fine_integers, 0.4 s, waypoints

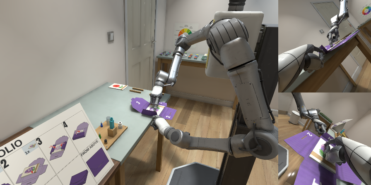R 412 -53 800, -1 23 -97, -2 97 23, 0, tips 27 86 102, 31 120 130, 5 43 70, -11 41 63. L 347 125 768, 55 -38 -74, -61 42 -67, 0, tips 27 -86 101, 30 -115 132, 5 -43 69, -10 -41 63. Base. Camera 61 962 1398, 39 -82 -41, -90 -43 1
41210,-5288,79964,393,-31176,-3560,0,2732,8583,10161,3119,12042,13017,525,4332,7018,-1064,4066,6302,34676,12517,76845,-12426,23492,-9046,0,2745,-8631,10104,2968,-11516,13226,520,-4311,6945,-1024,-4053,6321,0,0,0

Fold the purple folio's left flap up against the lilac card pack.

41207,-5350,79637,359,-31274,-3233,0,2778,8589,10203,3119,11495,13214,544,4325,6892,-1067,4068,6295,35022,10901,77229,-12367,23479,-9076,0,2766,-8631,10234,3189,-12096,12984,544,-4396,6924,-1022,-4055,6314,-74,30,-3
